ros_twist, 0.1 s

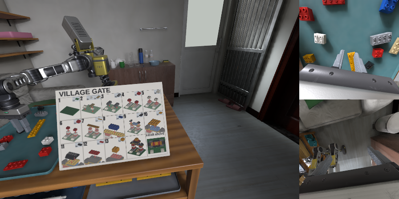R 281 -371 952, 0 0 -100, 0 -100 0, 110. L 167 733 851, 0 2 -100, 98 -18 -1, 30. Base. Camera -383 1274 1210, -9 -89 -44, -99 12 -5

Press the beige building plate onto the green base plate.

right_twist: {linear: {x: 0.000, y: 0.000, z: 0.000}, angular: {x: 0.00, y: 0.00, z: 0.00}}
right_gripper: {position: 0.110}
left_twist: {linear: {x: 0.136, y: 0.045, z: -0.004}, angular: {x: -0.08, y: 0.02, z: 0.03}}
left_gripper: {position: 0.030}
cmd_vel: {linear: {x: 0.000, y: 0.000}, angular: {z: 0.00}}
